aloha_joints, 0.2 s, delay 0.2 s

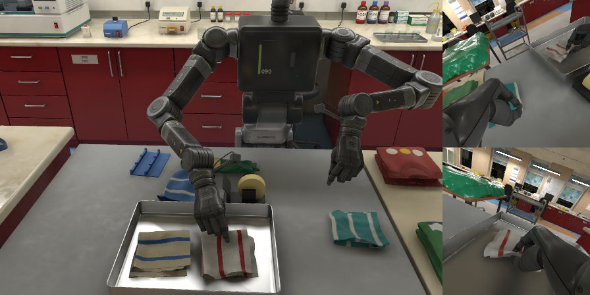R joints 51 34 -52 75 37 -32 42, 674 -177 830, 32 34 -88, 94 0 34, 0, tips 15 39 125, 16 56 126, 6 43 70, -10 40 61, -21 39 55. L joints 73 46 -78 110 47 -65 74, 517 118 898, 0 -26 -97, -100 0 0, 0, tips 13 -39 123, 19 -49 125, 6 -43 69, -10 -41 61, -22 -40 55. Torso joints 275. Base. Camera 1394 -168 1520, -86 -2 -51, -3 100 0
[1.275, 0.794, -1.354, 1.927, 0.820, -1.140, 1.291, 0.00, 0.013, -0.039, 0.123, 0.019, -0.049, 0.125, 0.006, -0.043, 0.069, -0.010, -0.041, 0.061, -0.022, -0.040, 0.055, 0.888, 0.589, -0.911, 1.307, 0.640, -0.560, 0.741, 0.00, 0.015, 0.039, 0.125, 0.016, 0.056, 0.126, 0.006, 0.043, 0.070, -0.010, 0.040, 0.061, -0.021, 0.039, 0.055, 0.275, 0.000, 0.000, 0.000]

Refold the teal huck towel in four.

[1.275, 0.794, -1.354, 1.927, 0.821, -1.140, 1.291, 0.00, 0.014, -0.042, 0.122, 0.019, -0.052, 0.125, 0.006, -0.043, 0.068, -0.010, -0.042, 0.061, -0.021, -0.040, 0.055, 0.888, 0.589, -0.911, 1.307, 0.640, -0.560, 0.741, 0.05, 0.015, 0.032, 0.124, 0.015, 0.062, 0.125, 0.006, 0.044, 0.074, -0.010, 0.040, 0.065, -0.021, 0.039, 0.058, 0.275, 0.000, 0.000, 0.000]
